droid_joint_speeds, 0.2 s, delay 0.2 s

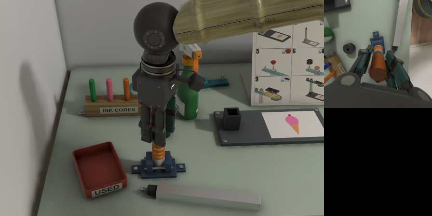R joints 113 11 60 78 119 72 13, 842 74 121, 1 1 -100, -68 74 0, 36. Torso joints 428. Camera 277 315 663, 72 -32 -62, -40 -92 0

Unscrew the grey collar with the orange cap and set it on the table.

[0.14, -0.10, -0.26, -0.01, 0.27, -0.15, 1.86, 0.68, 0.000]
